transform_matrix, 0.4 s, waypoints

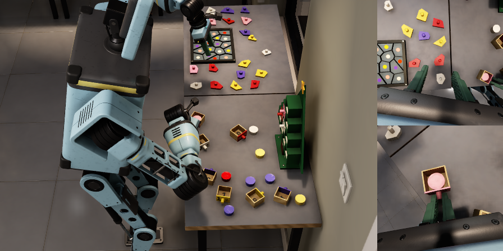R 267 136 20, 28 50 -82, 87 -49 0, 10. L 347 398 202, 33 -9 -94, -25 -97 0, 51. Base. Camera 283 -1342 1639, -1 67 -74, 100 -1 -3
right matrix: 0.403 0.873 0.275 0.267 0.715 -0.488 0.500 0.136 0.571 -0.005 -0.821 0.020; gripper: 0.010
left matrix: 0.910 -0.255 0.328 0.347 -0.239 -0.967 -0.088 0.398 0.340 0.002 -0.940 0.202; gripper: 0.051
base: 0.000 0.000 0.000

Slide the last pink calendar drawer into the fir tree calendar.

right matrix: 0.428 0.855 0.293 0.274 0.700 -0.518 0.491 0.130 0.572 -0.005 -0.820 0.070; gripper: 0.007
